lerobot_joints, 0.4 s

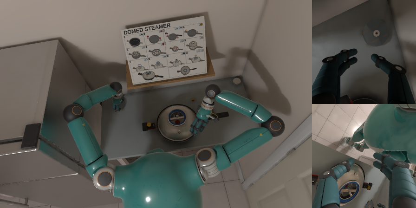R joints 80 98 -45 127 -33 94 110, 235 -233 1100, -45 36 -81, -46 69 56, 44, tips 0 -31 145, 12 30 146, -12 30 147. L joints 131 52 -125 90 -68 62 23, 557 214 973, 14 17 -98, 89 -45 5, 32, tips 0 26 146, 12 -24 147, -12 -24 147. Torso joints 459. Base. Camera -231 -94 2178, 53 5 -85, -11 -99 -12
{"right_j1.pos": 80.5, "right_j2.pos": 98.5, "right_j3.pos": -44.9, "right_j4.pos": 127.3, "right_j5.pos": -32.7, "right_j6.pos": 94.3, "right_j7.pos": 110.0, "right_grip.pos": 35, "right_thumb_x.pos": 0.0, "right_thumb_y.pos": -31.4, "right_thumb_z.pos": 145.4, "right_index_x.pos": 11.5, "right_index_y.pos": 30.0, "right_index_z.pos": 146.4, "right_middle_x.pos": -11.5, "right_middle_y.pos": 30.0, "right_middle_z.pos": 147.0, "left_j1.pos": 131.0, "left_j2.pos": 52.4, "left_j3.pos": -125.4, "left_j4.pos": 90.0, "left_j5.pos": -68.4, "left_j6.pos": 62.0, "left_j7.pos": 23.4, "left_grip.pos": 25, "left_thumb_x.pos": 0.0, "left_thumb_y.pos": 25.5, "left_thumb_z.pos": 145.7, "left_index_x.pos": 11.5, "left_index_y.pos": -23.7, "left_index_z.pos": 146.8, "left_middle_x.pos": -11.5, "left_middle_y.pos": -23.7, "left_middle_z.pos": 146.8, "t1.pos": 459.1, "forward.pos": 0.0, "left.pos": 0.0, "turn_left.pos": 0.0}

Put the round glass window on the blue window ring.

{"right_j1.pos": 80.6, "right_j2.pos": 98.6, "right_j3.pos": -44.8, "right_j4.pos": 127.3, "right_j5.pos": -32.6, "right_j6.pos": 94.3, "right_j7.pos": 110.0, "right_grip.pos": 36, "right_thumb_x.pos": 0.0, "right_thumb_y.pos": -31.8, "right_thumb_z.pos": 146.1, "right_index_x.pos": 11.5, "right_index_y.pos": 30.8, "right_index_z.pos": 146.7, "right_middle_x.pos": -11.5, "right_middle_y.pos": 30.3, "right_middle_z.pos": 147.0, "left_j1.pos": 125.8, "left_j2.pos": 49.3, "left_j3.pos": -125.5, "left_j4.pos": 77.4, "left_j5.pos": -61.1, "left_j6.pos": 64.1, "left_j7.pos": 20.5, "left_grip.pos": 26, "left_thumb_x.pos": 0.0, "left_thumb_y.pos": 26.0, "left_thumb_z.pos": 146.1, "left_index_x.pos": 11.5, "left_index_y.pos": -23.8, "left_index_z.pos": 147.0, "left_middle_x.pos": -11.5, "left_middle_y.pos": -23.8, "left_middle_z.pos": 147.0, "t1.pos": 458.5, "forward.pos": 0.0, "left.pos": 0.0, "turn_left.pos": 0.0}
